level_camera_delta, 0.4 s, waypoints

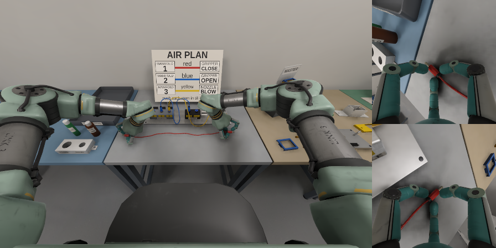R 233 509 431, 59 81 2, 43 -29 -86, 25, tips 0 -21 132, 18 10 132, -18 11 132. L -306 509 406, -57 81 11, 56 29 78, 25, tips 0 21 132, 18 -10 133, -18 -10 132. Base. Head 0 46. Camera 518, 0 72 69, 100 0 0

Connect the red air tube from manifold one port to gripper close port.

R498502500499500500491t500505500i496498500m504498500 L500502500500500500491t500495500i496502500m504502500 B500500500
